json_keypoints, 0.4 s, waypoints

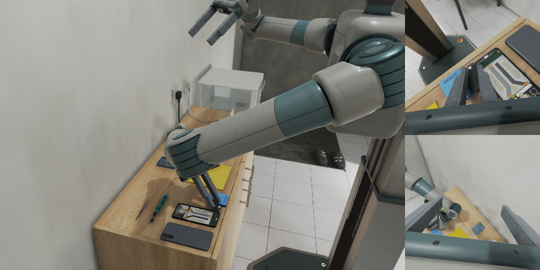R 540 -109 557, 55 48 -68, 67 -74 2, 128. L 423 90 34, -60 26 -76, 50 86 -10, 21. Base. Camera 283 878 726, 21 -86 -47, -97 -25 3
{"right": {"points": [473.2, -167.2, 638.1, 489.7, -54.7, 554.8, 589.4, -164.1, 558.3]}, "left": {"points": [495.2, 58.9, 125.1, 433.6, 107.7, 32.2, 413.1, 72.6, 36.3]}, "base": [0.0, 0.0, 0.000]}

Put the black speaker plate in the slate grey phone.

{"right": {"points": [473.0, -166.5, 638.3, 489.5, -54.0, 554.8, 589.2, -163.4, 558.4]}, "left": {"points": [496.7, 91.9, 137.5, 421.9, 119.6, 45.9, 413.4, 82.7, 49.5]}, "base": [-0.1, 0.0, 0.000]}
